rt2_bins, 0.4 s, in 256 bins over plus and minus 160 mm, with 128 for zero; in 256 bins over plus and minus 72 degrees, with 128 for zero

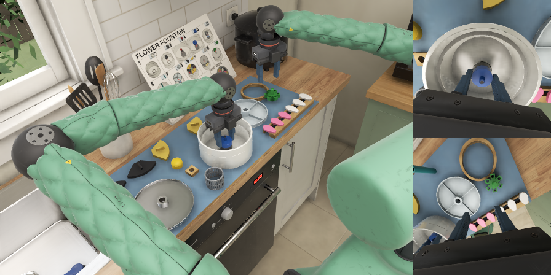R 801 -240 158, 0 0 -100, -1 -100 0, 56. L 676 5 62, 0 0 -100, 20 -98 0, 43. Camera -57 337 799, 70 -26 -67, -42 -90 -10

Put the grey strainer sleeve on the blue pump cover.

0 128 128 128 128 128 128 126 128 128 129 128 128 128 93
